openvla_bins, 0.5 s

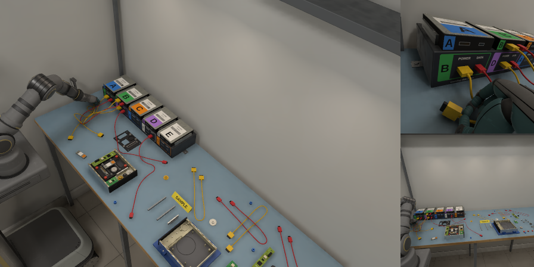R -590 -171 1756, -5 26 96, 98 20 0, 0, tips 15 34 92, 16 44 92, 6 38 53. Base. Camera 1203, 10 -69 -72

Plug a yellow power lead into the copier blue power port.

128 128 128 128 128 127 0 128 128 128 128 128 128 128 128 128 128 128 128
